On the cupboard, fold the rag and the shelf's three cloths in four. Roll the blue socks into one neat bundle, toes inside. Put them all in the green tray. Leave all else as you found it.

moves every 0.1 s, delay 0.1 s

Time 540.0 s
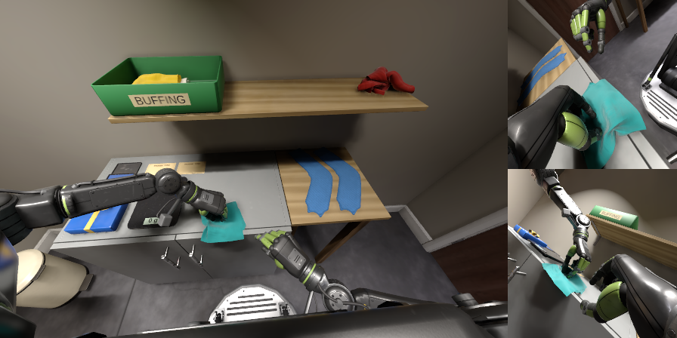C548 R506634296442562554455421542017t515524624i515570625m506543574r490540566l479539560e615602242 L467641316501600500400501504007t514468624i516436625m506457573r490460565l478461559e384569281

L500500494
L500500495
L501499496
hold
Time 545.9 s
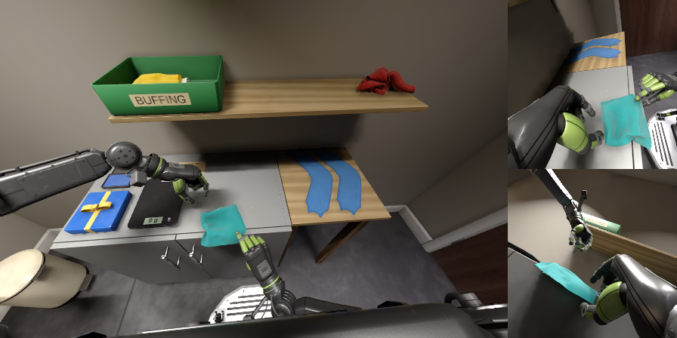C548 R489646303448531580483405526024t515520624i515574626m507543575r490540566l479540559e586625242 L455614323520595476416504446016t514475624i515431625m506457574r490460566l478461559e375558270

R500495500
R501494500
R501493500
R501493500
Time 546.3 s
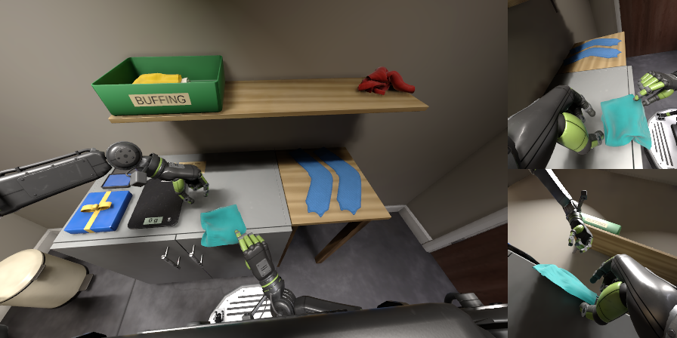C548 R488644303448531580483405526024t515520624i515574626m507543575r490540566l479540559e586624242 L455614323520595476416504446016t514475624i515431625m506457574r490460566l478461559e375558270

R501494500
R501494499
R501494498
R501495497
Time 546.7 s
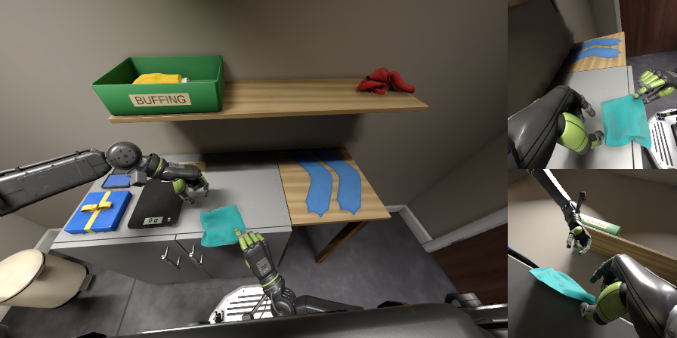C548 R488641303448531580483405527024t515520624i515574625m507543575r490540566l479540559e587624241 L455614323520595476416504446016t514475624i515431625m506457574r490460566l478461559e375558270

R501495496
R501496497
R500498498
hold
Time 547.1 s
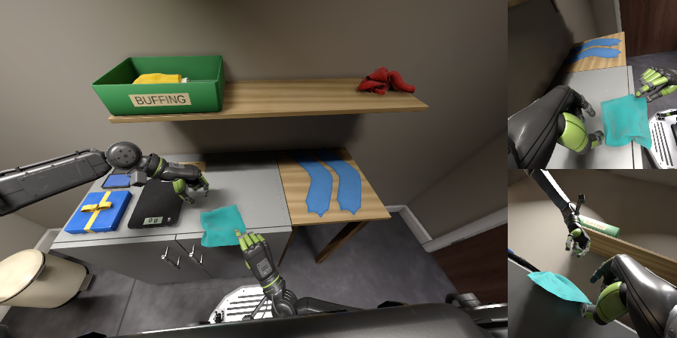C548 R488640302449531580483405526024t515520624i515574625m507543575r490540566l479540559e588624241 L455614323520595476416504446016t514475624i515431625m506457574r490460566l478461559e375558270

hold
R501499499
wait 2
R501500500t500502500i500498500
R501501500t500504500i500495500m500500499r500500499
R501501499m499500500r499500500
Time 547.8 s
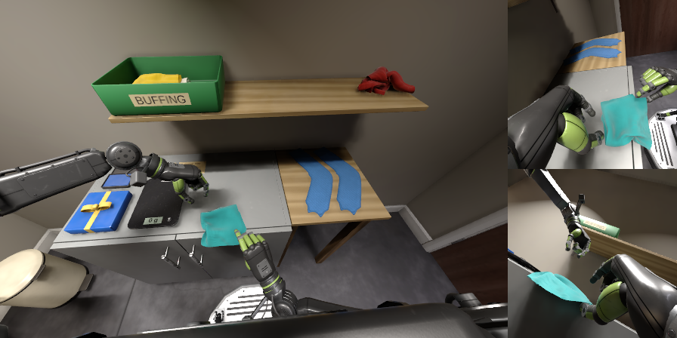C548 R488640302448531580483405526022t515521624i515573626m507543575r490540566l479540559e588624241 L455614323520595476416504446016t514475624i515431625m506457574r490460566l478461559e375558270

R501501499t500504499i500496499m500500499
R501502499t500503500i500497500m500501500
Ri500496500
R501501500t500502501m500500501
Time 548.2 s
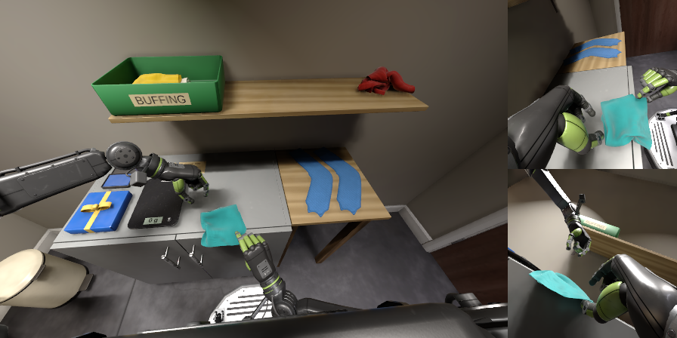C548 R488641302448531580483405527016t515525624i515568625m506544574r490540566l479540559e587624241 L455614323520595476416504446016t514475624i515431625m506457574r490460566l478461559e375558270

R501502500t500503500i500495500
R501502499t500504500
R501501499
R501501499t500507498i500494498m500500498r500500498l500500499
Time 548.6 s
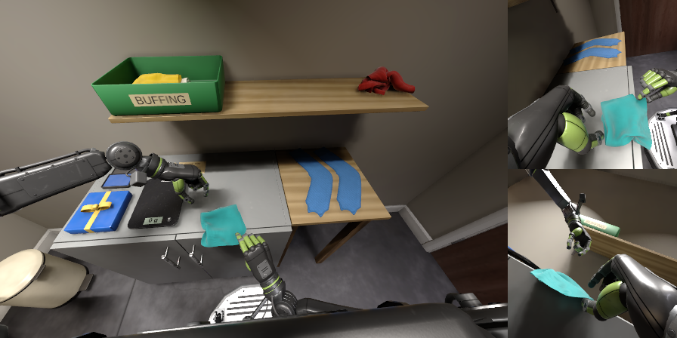C548 R488642302448531580483405526010t515528624i516564625m506543575r490540566l479540559e587624241 L455614323520595476416504446016t514475624i515431625m506457574r490460566l478461559e375558270

R501501499t500499500i500499500m499500500r501500500l500499500
R501501500t500502499i500496499m500500499
Rt500505499i501494498m500500497r500501498l500500498
Rt500499500i500501500m500500501r500500501l500500501
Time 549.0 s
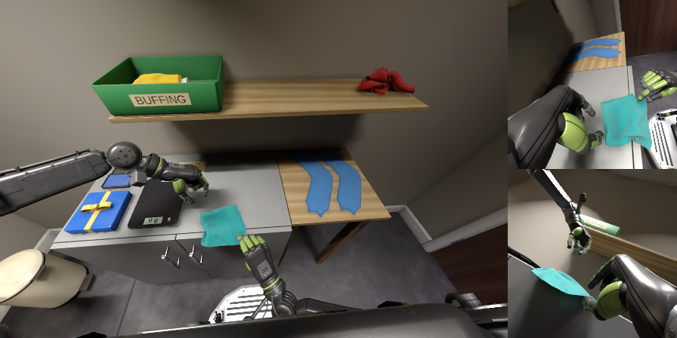C548 R488642302448531580483405526006t515531624i516560625m506543574r490540566l479539559e587624241 L455614323520595476416504446016t514475624i515431625m506457574r490460566l478461559e375558270

Rt500501500i500499500m500500501r499500500l500501500
Rt500500502i500501502m500500502r500500502l500500501
R501501499i500499501
R501502498t500503501i500498501
R501501498t500506500i500496500
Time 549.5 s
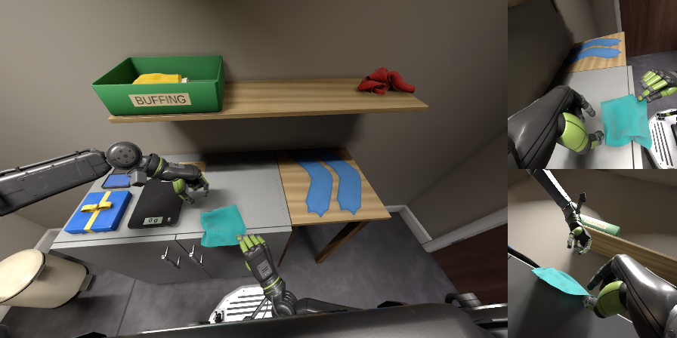C548 R489643302448531580483405526002t515533625i516558625m506543574r490541566l478539559e587624241 L455614323520595476416504446016t514475624i515431625m506457574r490460566l478461559e375558270

R501500499t500506500i501495500
Rt500506500i501495500
Rt500506500i501495500
Rt500507499i501494498
